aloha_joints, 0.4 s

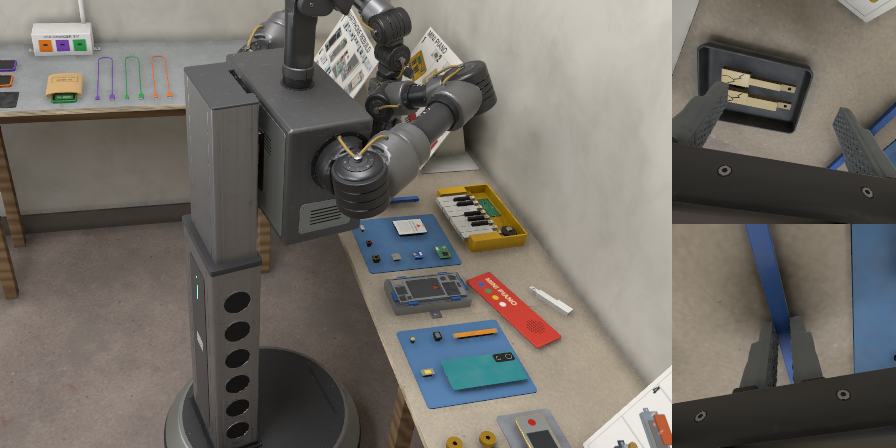R joints 103 -20 -112 106 -61 5 47, 331 93 21, 0 0 -100, -20 -98 0, 13. L joints 119 38 -118 126 -69 13 0, 437 264 130, 0 0 -100, 10 -99 0, 94. Torso joints 684. Base. Camera -508 -1200 1071, 40 70 -60, 90 -44 8
[2.080, 0.671, -2.064, 2.202, -1.209, 0.225, 0.008, 0.86, 1.804, -0.357, -1.954, 1.845, -1.067, 0.089, 0.812, 0.12, 0.684, 0.000, 0.000, 0.000]

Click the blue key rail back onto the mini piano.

[2.080, 0.671, -2.064, 2.202, -1.209, 0.225, 0.008, 0.86, 1.821, -0.352, -1.937, 1.854, -1.074, 0.103, 0.818, 0.00, 0.684, 0.000, 0.000, 0.000]
